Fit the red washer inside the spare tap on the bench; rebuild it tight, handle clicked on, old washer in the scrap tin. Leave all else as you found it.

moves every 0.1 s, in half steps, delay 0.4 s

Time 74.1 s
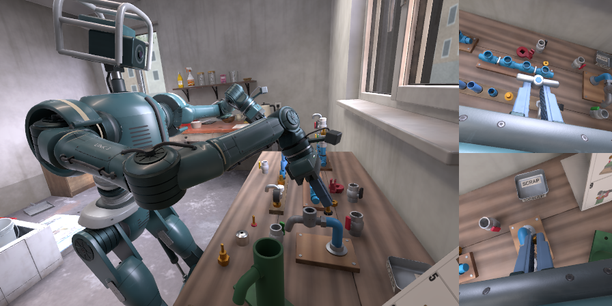C517 R554568360543587478454500411006e469530330 L543540454569571483476500403016e490523533

hold
hold
R500500498
R497500497500502500500 B500501501
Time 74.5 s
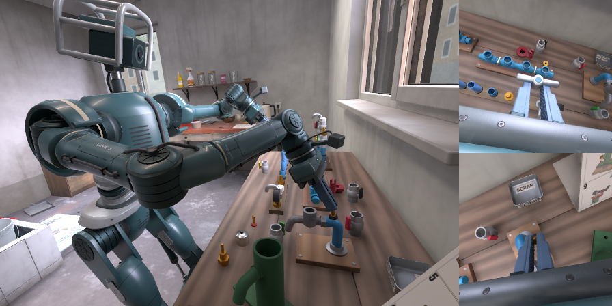C517 R555569359543587475450500414006e469530331 L543540454569571483476500403016e490523533

R496500493 B500501503
R494500489 B500501504
R493500485500502500500 B500501506
R492500481 B500502507
R489500480500504500500 B500502509
R487500476500504500500 B501502510
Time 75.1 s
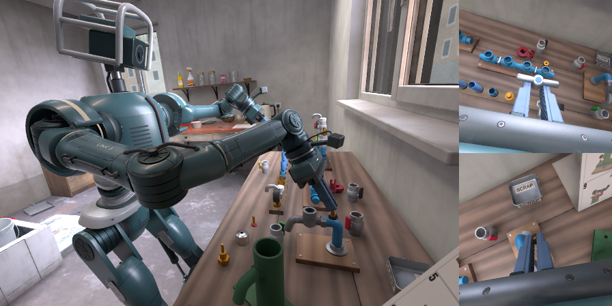C517 R555569359543587475450500414006e469530330 L543540456569571483476500403016e489523534

R485500470500504500500 B501503511
R487500468500506502500 B501503512
R484500467500506502500 B500504514
R482500463500506500500 B500504515
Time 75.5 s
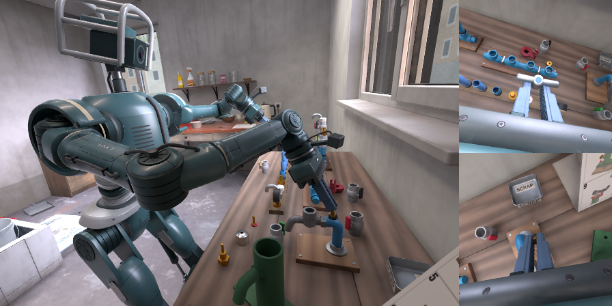C517 R554569359543587475449500414006e470531329 L543540459569571485478500402016e487523537

R478500458500506500500 B501504516
R478500456500508500500 B501504517
R478502454500508500500 B501504519
R476500454500508500500 B501505520
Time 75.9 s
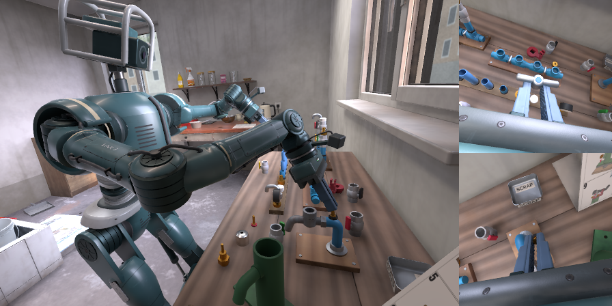C517 R555569358542587476449500414006e471531328 L542540465570571487482500402016e483523542

R473500451500508500500 B501505520
R472500449500508500500 B501505521
R472500447500508500500 B501505522
R471500445500510500500 B501506523
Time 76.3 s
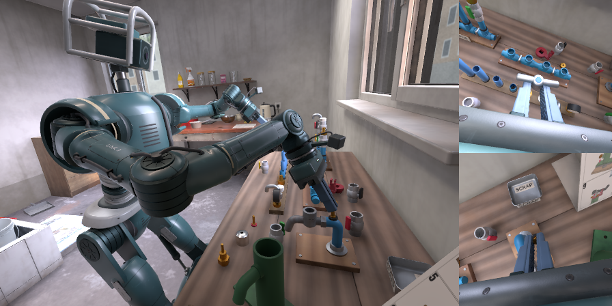C517 R555569358543587475449500414006e472532326 L541540474570571491487500401016e477523547

R471500443500510502500 B501506523
R471500441498510502500 B501506523
R471500441500510500500 B501506524
R468500439500510500500 B501506525
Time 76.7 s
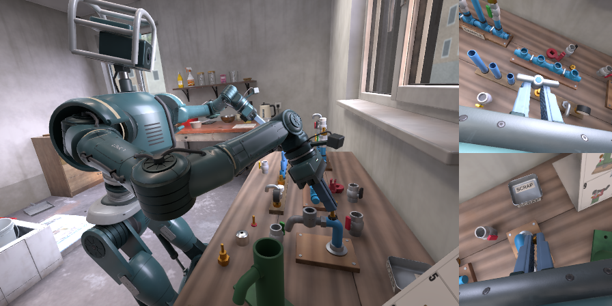C517 R554569358543587476450501414006e474532324 L539540484571571496494500400016e470523554

R468500439500510500500 B501506525
R468500439500510500500 B501506525
R468500437500510500500 B501506525
R468500437500510500500 B502506525
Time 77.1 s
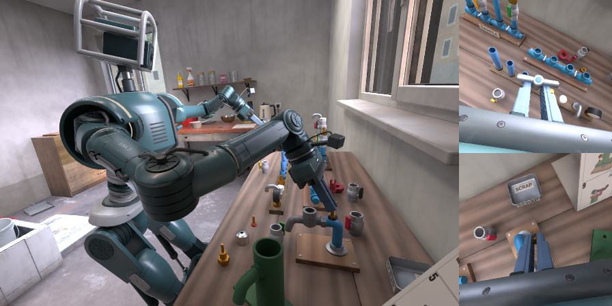C517 R554569358542587475449501414006e475532323 L535540496571571501501500400016e462523560

R470500437500510500500 B502506525
R470500439500510500500 B501506525
R468500439500510500500 B501506525
R468500439500510500500 B501506525
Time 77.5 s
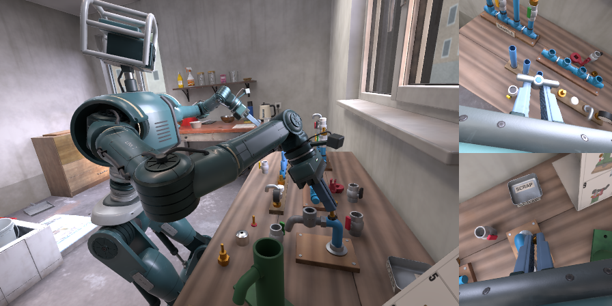C517 R554569358543587475449500414006e475531322 L531540508571571506508500400016e453523566

R471500441500510502500 B501506524
R471500443498510502500 B501506523
R469500443498510500500 B501506523
R471500445500510500500 B501506523
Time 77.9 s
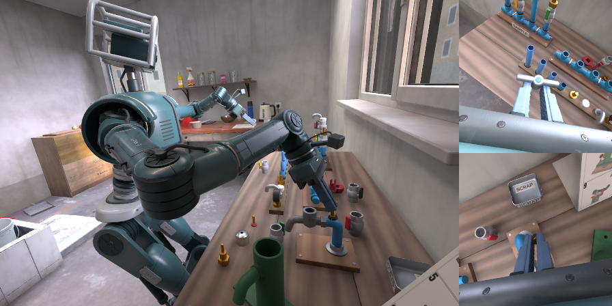C517 R554569358543587476449501414006e475529322 L526540519570571511516500401016e444523572

R474500446500508500500 B501505522
R475500450500508500500 B501505521
R475500450500508500500 B501505520
R476500454500508500500 B501505519
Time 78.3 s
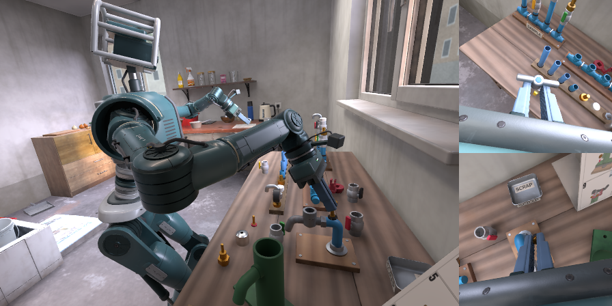C517 R554569358542587475449500414006e475527323 L520540530569571516522500403016e435523576

R478500456500508500500 B501504518
R478500458500506500500 B501504517
R479500462500506500500 B501504516
R482500465500506500500 B501504515
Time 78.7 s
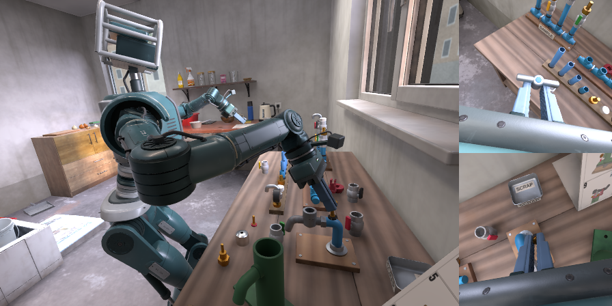C517 R554569358542587475449500414006e474524324 L515540538568571520528500404016e427523579

R484500467500506500500 B500503513
R485500469500506500500 B500503512
R486500472 B501503511
R489500478500502500500 B501502510
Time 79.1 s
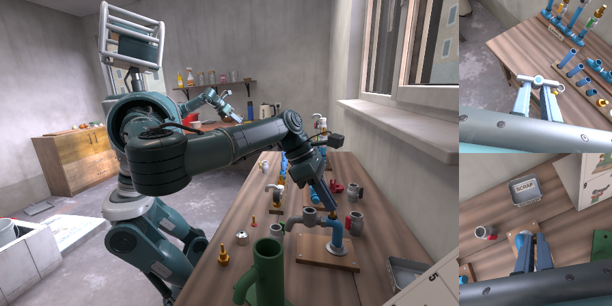C517 R555569359543587475449500414006e473521325 L509540546567571524534500406016e420523582

R492500481500504500500 B500502508
R492500483 B500502507
R493500485500502500500 B500501505
R496500491 B500501504
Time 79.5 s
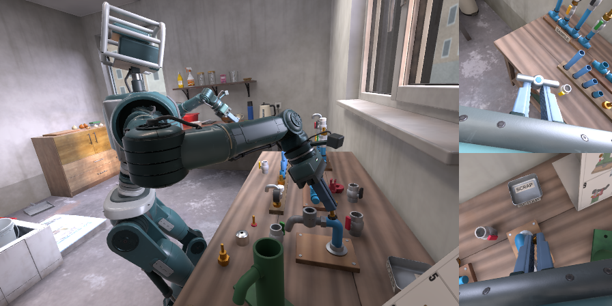C517 R555569359543587475450500414006e472519326 L506541550566571526537500407016e416523583

R497500495
R497500497
hold
hold
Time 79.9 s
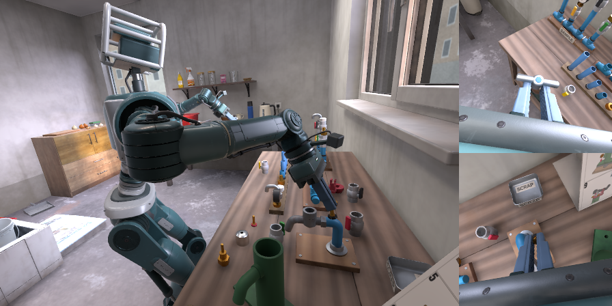C517 R555569359543587475450500414006e472518326 L504540552565571527538500408016e413523584

hold
hold
R509504496
R522508489
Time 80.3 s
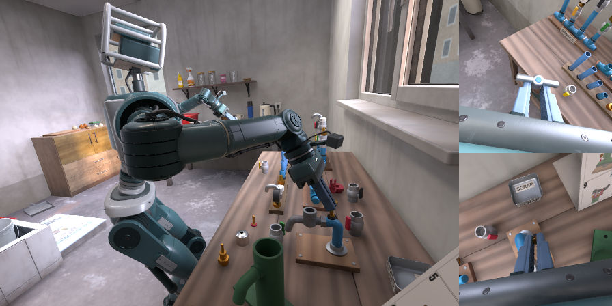C517 R554569359543587475450500414006e471517326 L504540552565571527539500408016e413523584

R542514478500502500500
R561520468500504500500
R575526461500504500500
R583530457500504500500
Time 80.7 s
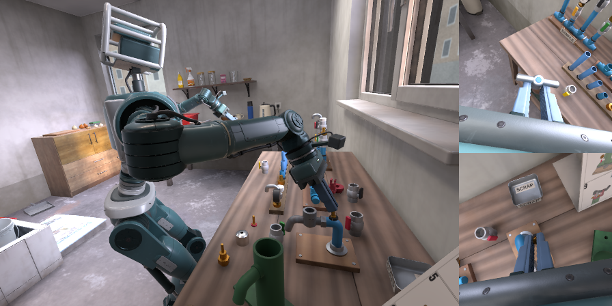C517 R556570357542587475450500414006e472518327 L504540552565571527539500408016e413523584

R584536455498504498500
R583540457498506498500
R571550462
R559556469500504500500
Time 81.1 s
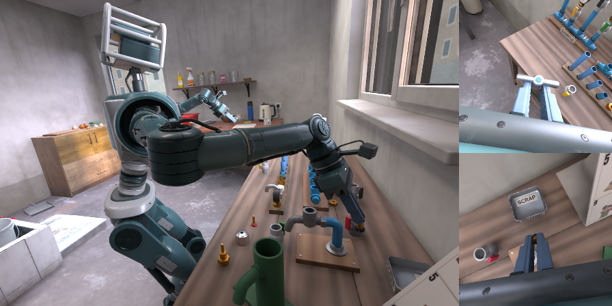C517 R571575350541588475447500415006e481523331 L504540552565571527538500408016e413523584

R535564480500504498500
R515564493
R503558497
R500546500500500500500
